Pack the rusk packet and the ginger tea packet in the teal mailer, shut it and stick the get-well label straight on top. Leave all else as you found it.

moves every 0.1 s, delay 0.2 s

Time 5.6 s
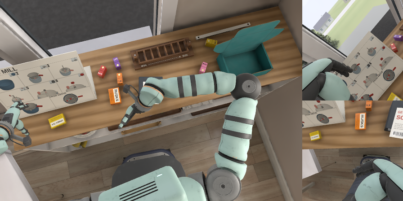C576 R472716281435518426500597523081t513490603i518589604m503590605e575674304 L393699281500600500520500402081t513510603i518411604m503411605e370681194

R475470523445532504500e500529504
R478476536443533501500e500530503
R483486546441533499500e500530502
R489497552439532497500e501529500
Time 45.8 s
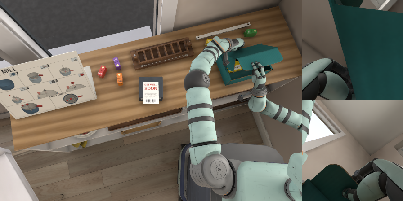C576 R616743353473487595504401488000t513533604i521543606m504544604e688752276 L608767385530594516417534456004t512469605i518453605m503453605e541699316

R499517506496500499500 L502490492
R498515508494500498500t502512496i499488495 L501493494t503500500
R498513508493501498500t501504498i501495498m500499499 L501495496
R499512506493501498500t501501500i501500500m500499500
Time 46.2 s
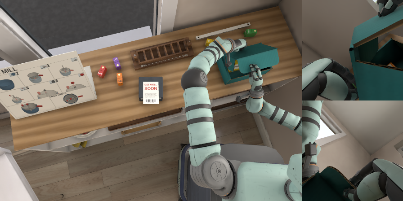C576 R615750354472489595503401490000t512533604i516543606m504544604e685754275 L608762382530594516417534456003t511468604i518453605m503453605e538693315

R499512505492500498500t501500500i501500500m500500499 Lt505502500
R498511504491500498500m500498499e503497502 Lt506502500
R499508503489500497500t500502499i500497499m500497498
R499507503486500496500t500503498i500499499 L501500497t507503501i500501500
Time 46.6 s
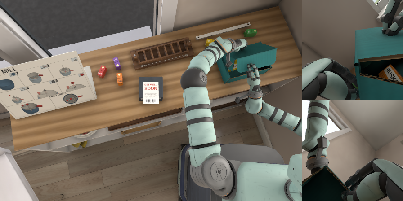C576 R615755355473499596500400498011t513527605i518550607m503551606e684755275 L608761382530594516417534456002t510467604i518452606m503453605e537692315

R500506502483500496500t500498498i500506497m501500498
R500504501482500496500t500493498i500512497m501506498 Lt508503501
R500503501481500495500t500491498i500514495m501508497 L501501498
R500502499481500495500t500498499i500504498m500501499
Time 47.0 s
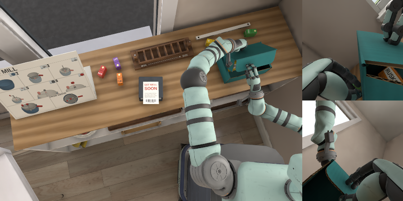C576 R615758355473519595495402518023t513520605i518555606m503557606e689753274 L609761381530594516417534456002t511468604i518453606m503453605e537692315

R501500497482500495500t500496500i500502500m500505500 L501501497t507503502
R501500496482500495500t500495501i500502502m500508501e511492504 Lt507503502
R501499496482500495500t500489501i500510502m500516500 L501500497
R501500496483499495500t500492500i500510501m500510500 L501501497t507503501
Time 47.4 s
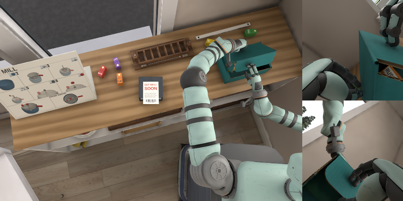C576 R615760354476545586488411543035t513515604i518564604m504562604e694752273 L609761381530594516417534456002t512468604i518453606m503453605e537692315

R501499496486499496500t500496500i500510500m500504501 L501501497t508504501
R501499497490500497500i500508500m500499501
R500499499494500498500
R500499500
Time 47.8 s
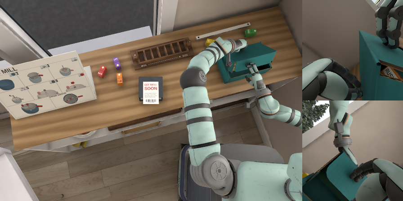C576 R615761352479564574483423562054t513507604i518572605m504574605e697749275 L609761381530594516417534456002t512468605i518453606m503453605e537692315

R500499500
hold
Ri500503500
R500500500 Lt508505501
R500502500i500502500 L501502496
R500505499 L501503495t509505500
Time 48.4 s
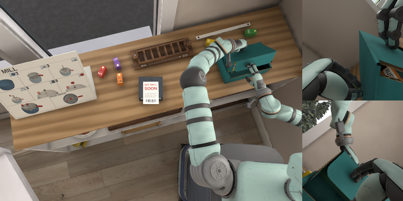C576 R616761351479567572482426564054t513507604i517574606m504573605e698748276 L609761381530594516417534456002t512468605i518453606m503453605e537692315

R500508498i501501500 L502504495
R501511497i501501500 L502504495
R501513496 L502505494
R501513496i501500499e499502497 L501506494t509505502
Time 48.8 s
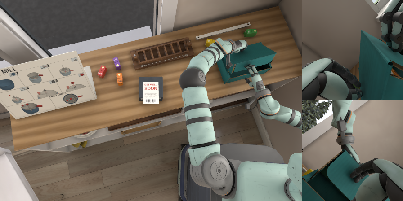C576 R616764351479567572482425564054t513507604i517574606m504573605e697749274 L609762381530594516417534456003t512468604i518453606m503453605e537692315

R501514496e499502497 L501506494
R501513495e499503496 L501506495
R502511495i500502500e500503496 L502506495
R502505494 L502505495t507506502
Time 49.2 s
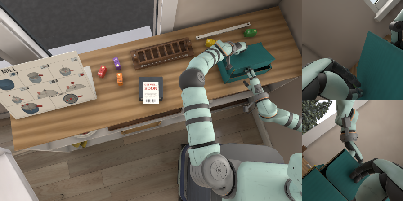C576 R616770348479567572482425564052t513507604i518571605m504571605e697751272 L609764379530594516417534456002t514468604i518453606m503453605e536694315

R502500493i500503501 L502505496
R503496490m500502501 L501507496
R504494487 L501508496
R503494489i500502500m499500500 L501508496t504507501
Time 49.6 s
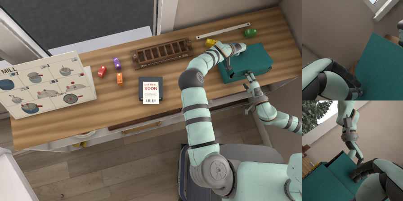C576 R617772345480567571482426564053t513507604i518572605m504572605e698752269 L609766378530594516417534456002t515468604i518453606m503453605e536695315

R502496493i500499500m500499500 L501508497
L500507497t501506501
R501498498i500498500 L500506498t500506502
L500506498t499506502
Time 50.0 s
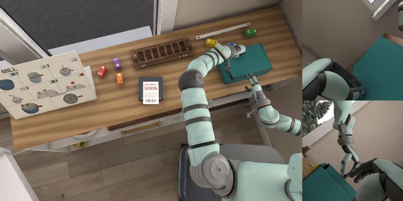C576 R618771342480567571482426564054t513507604i518574606m503572605e700753267 L610768378530594516417534456003t518469604i518453606m503453605e536697315

R500499499 L500505499t498506502
L500503499t497506501
L500504499t496506501
Lt496506501
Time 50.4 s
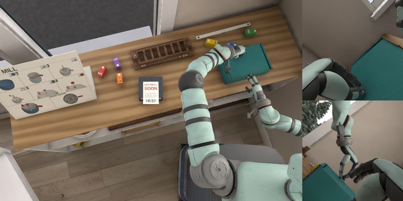C576 R618771341480567571482426564053t513507604i518572606m504572606e700753267 L610770377530594516417534456003t517468605i518453606m503453605e536698315

Lt495507501
hold
Lt494507501
hold
Lt493507502
R500499501
Lt493507501
Lt493507501
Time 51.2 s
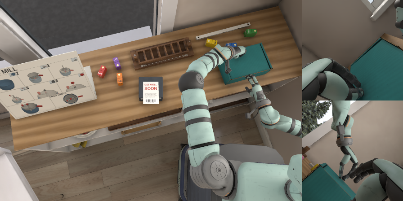C576 R618771341480567571482426564053t513507604i518572606m504572606e700753267 L610770377530594516417534456003t515468604i518453606m503453605e536698315

hold
Lt493507501
Lt492507501
R501498501 L499501501
R505495503 L498496501t492508501
R511491505 L494490498501499499500t494513501i500494500m500495500
R517486506e515487504 L488483492501497498500t497517500i500490500m500490500
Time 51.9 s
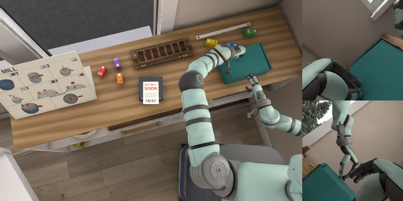C576 R619771342480567571482426564053t513507604i518572606m504572606e701752267 L610770377530594515417534456003t512468605i518453606m503453605e536698315

R519483507500499499500e519482507 L478480484501495498500t504507499
R519483511499497499500e519478509 L468481477502493497500t506500499i500494500
R514485517497493497500t500505500i500496500m500495500e518470516 L460485473502491495500t506495499
R508488524494488495500e516460526 L457488472501491494500
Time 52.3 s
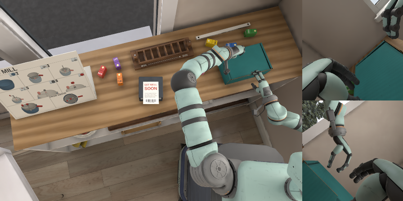C576 R625766345479567571481426565053t513507604i518572606m504572606e707747268 L605764374531593518420536452026t507483605i518446606m503445605e526694313

R503491530492483493500t500505500i500496500m500495500 L456492472501491495500
R501493533490480492500t500504500i500495500m500495500 L456496472501490495500
R502494533489479492500t500504500i500495500m500494500 L456498471501490495500e456517457
R504496533489479492500t500504500i500495500m500494500 L455499471501490495500e461516454
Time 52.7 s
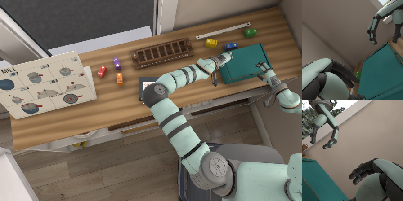C576 R629761355473574561464433565045t513511605i518569606m504567606e714731278 L587758362535590525430543443023t512479604i518443606m503443605e501697300

R506497533490480492500t500504500i500494500m500494500 L455500471502491495500e465517450
R506498534490479492500t500504500i500494500m500494500 L455501470502491494500e469515447
R506497533490480492500t500504500i500494500m500494500 L455500471501490494500e474513445
R506497529491483492500t500504500i500494500m500494500 L455501471501490495500e479512443
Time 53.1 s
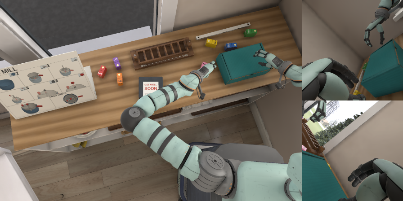C576 R630761370467586539437449559034t513515605i518562606m504561606e709707293 L568758350537587533443549434023t512479604i518443606m503443605e484704279

R505497521493487494500t500504500i500494500m500494500 L456501471502490495500
R503497512496492497500t500505500i500494500m500494500 L457501471502490495500
R502498505498497498500t500505500i500494500m500494500 L457501470501490495500
Rt500505500i500494500 L456500470501489495500
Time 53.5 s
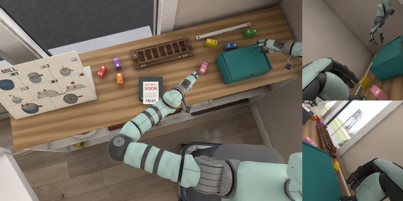C576 R632761382469593518418464545022t513520605i518555606m504553606e690697304 L548758338538583541457555428023t512479604i518443606m503443605e474709254

R501499498500500500500t500505500 L455500471502489495500
Rt500505500 L454501471502489495500
Rt500505500 L453502471502489495500
R501499499t500501499i500499499m500499499 L454501471502489495500
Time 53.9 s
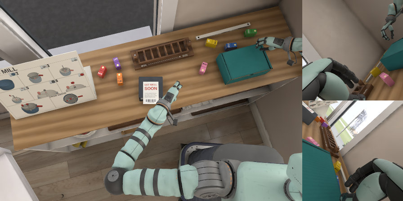C576 R633761384470594516416466543010t513525605i518548606m504548606e686698306 L530757326538579548473559424023t512479604i518443606m503443605e473714226

Rt500505499i500496499m500498499 L455501470502489495500
Rt499503500i499500500m500500499 L455501470501489495500
Ri500501500m500501500 L460501473501491495500
L469501479501492496500e518509477
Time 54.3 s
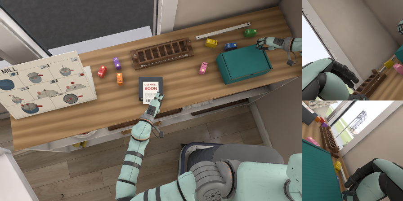C576 R633761384470594516416466543005t513529604i518546605m504547605e686698306 L510757313535575556489563423023t512479604i518443606m503443605e482720202

L479500486501494498500
L490500493
L497500497
hold
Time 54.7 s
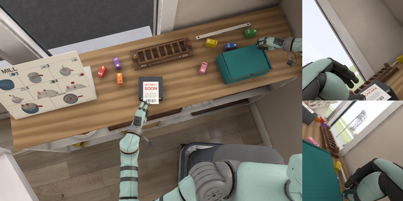C576 R633761384470594516416466543003t512532605i518547605m504547605e686698306 L496758305533572561501564424023t512479604i518443606m503443605e489722191

hold
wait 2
L501498499
R502498498 L502498499
hold
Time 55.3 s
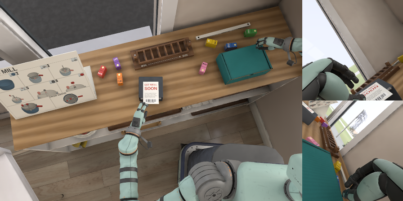C576 R633761384470594516416466543003t512532605i518547605m504547605e686698306 L495758304532572561502564424023t512479604i518443606m503443605e490723191

hold
R501498498 L501498499
hold
L501499499
L501502499503500500500
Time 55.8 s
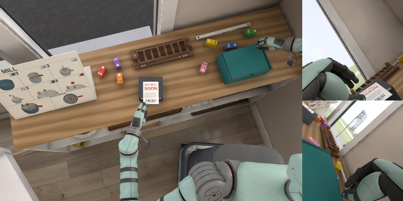C576 R633761384470594516416466543003t512532605i518547605m504547605e687698306 L495758304532572561502564424023t512479604i518443606m503443605e490722191

L502507499506500500500
L503515499511500500500
L504521500515500500500
L505523504517500500500
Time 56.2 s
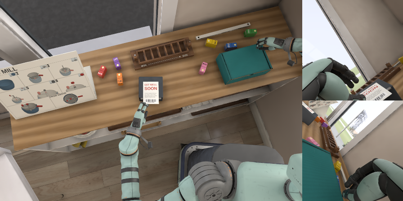C576 R633761383470594516416466543003t512532605i518547605m504547605e687698306 L495760304532569564502568426023t512479604i518443606m503443605e493727190

L506522508517500501500
L507518512514500501500
L508513514510500500500t500498500i500504500m500503500
L507507513506500500500t500495500i500506500m500505500
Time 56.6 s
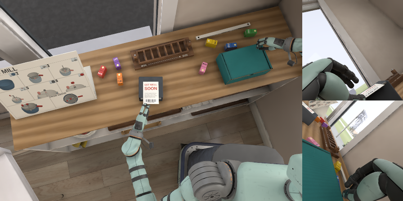C576 R633761383470594516416466543003t512532605i518547605m504547605e687698306 L497769307532551580501584446023t512479604i518443606m503443605e508749195

L506502511i500506500m500505500
L504500508t500496500i500506500m500505500
L502499504500500500500t500496500i500506500m500505500
L501498501t500496500i500506500m500505500
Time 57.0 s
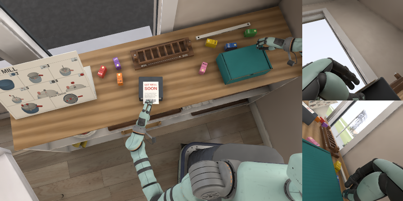C576 R633761384470594516416466543003t512532605i518547605m504547605e687698306 L500773313532543585501589455017t513476604i518447606m503446605e513756203

Lt500496500i500507500m500505500
Lt500496500m500505500
Lt500496500m500505500
Lm500502500
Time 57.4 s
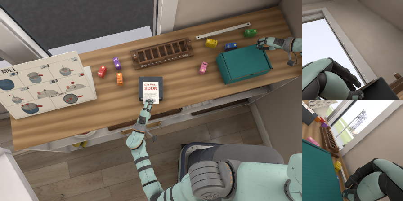C576 R633761383470594516416466543003t512532605i518547605m504547605e687698306 L501774315532543584501589455005t513471604i518455606m503453605e512756204

L501496500t501495498i499504498m500502498
L501492501t501490496i499507497m500504497
L501487501t501487495i499509496m501505497
L500482501
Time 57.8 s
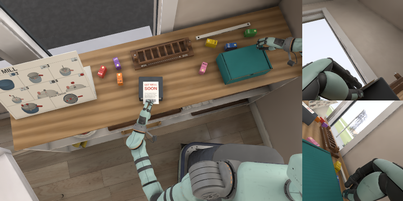C576 R633761383470594516416466543003t512532605i518547605m504547605e687698306 L501773315532543585501589455000t513469605i518458606m503455606e512756204

L500477502m500503499
L501475502i499509496m500502499e494496498
L501473501m500503499e493495498
L503472500500500500500
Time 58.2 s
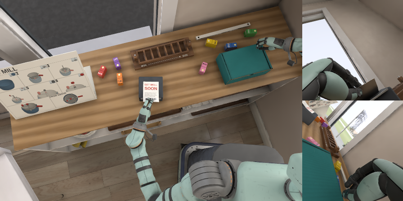C576 R633761384470594516416466543003t512532605i518547605m504547605e687698306 L501766316532543584501589454000t513467604i518459605m504457604e510754203

L508472500499499499500i498508497
L519477503495498498500m500504498
L530483508492498497500
L540490513489497497500
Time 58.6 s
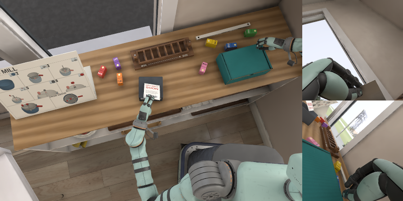C576 R633761384470594516416466543003t512532605i518547605m504547605e687698306 L502755316532544584502588453000t513467604i519459605m504456605e506751200

L547495518487496496500
L549496519487495495500
L548497519486495495500
L547497519485495496500
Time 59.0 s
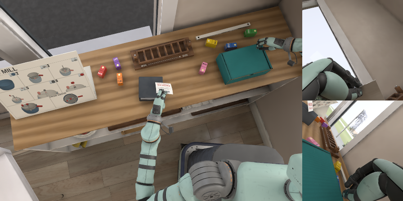C576 R633761383470594516416466543003t512532605i518547605m504547605e687698306 L518751323531555577509579440000t513467604i519460605m504457605e496743203

L547497519485495497500
L547497519486495497500
L547497519486495496500e521526563
L548498519488496497500e533529559
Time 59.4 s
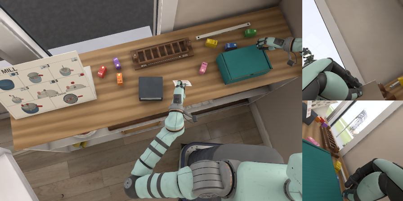C576 R633761384470594516416466543003t512532605i518547605m504547605e687698306 L539751331530569567520564426000t513467604i519460605m504457605e487742226

L548498519492497498500t502489496e545530552
L548497519499497500500e549527541
L548498518506497501500e549522531
L548498517510497502500e546516525
